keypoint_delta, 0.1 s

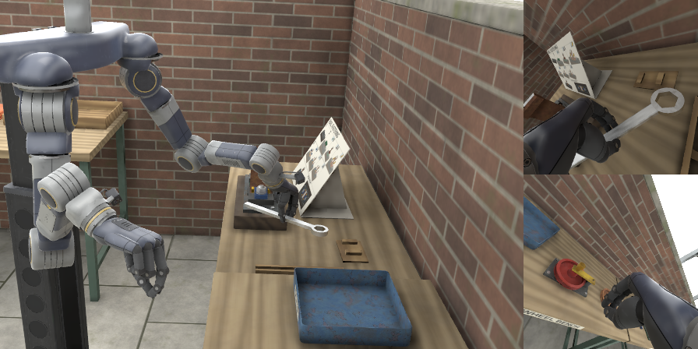R -167 528 804, 27 91 -31, 92 -34 -20, 0, tips 15 43 123, 24 51 125, 6 51 125, -10 41 60, -21 40 54. L 107 699 1485, 0 100 -3, -57 -2 -82, 15, tips 15 -30 124, 23 -60 126, 6 -60 125, -10 -42 56, -22 -41 51. Base. Camera 820, 2 36 93, 100 -5 0

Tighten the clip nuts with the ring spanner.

R500500500495502500503499499t500502500i499498499m501498500r500500499l500500499 L502512504511500513489499492t502481493i499509497m499509496r500500500l500500500 B500500500
